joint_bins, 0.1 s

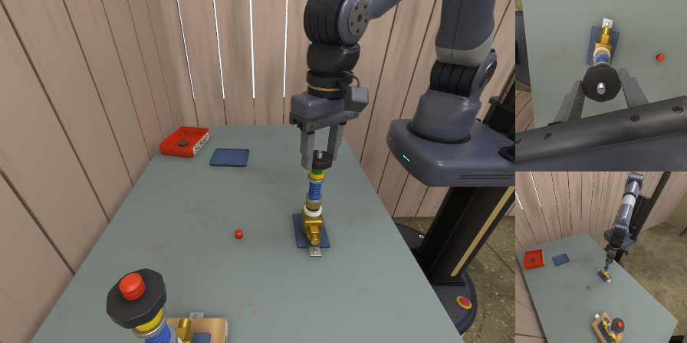R joints -36 39 72 0 68 -84, 469 302 196, -1 0 -100, 86 50 -1, 49. Torso joints 517. Base. Camera 567 711 444, 3 -83 -56, -100 -2 -3

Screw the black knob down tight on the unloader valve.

128 128 128 128 128 148 90 128 128 128 128
